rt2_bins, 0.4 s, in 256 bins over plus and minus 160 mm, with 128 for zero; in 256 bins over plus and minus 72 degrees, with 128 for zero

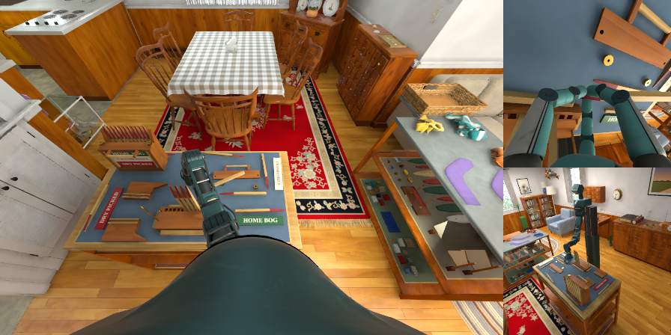R 526 218 951, 9 -28 -95, -14 -95 27, 7, tips 0 -10 150, 7 4 151, -16 9 153. Base. Camera 104 1 1679, 59 1 -81, 1 -100 0

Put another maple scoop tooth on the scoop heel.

0 146 127 161 97 127 166 255 128 128 128 128 128 128 128 128 128 128 128 128
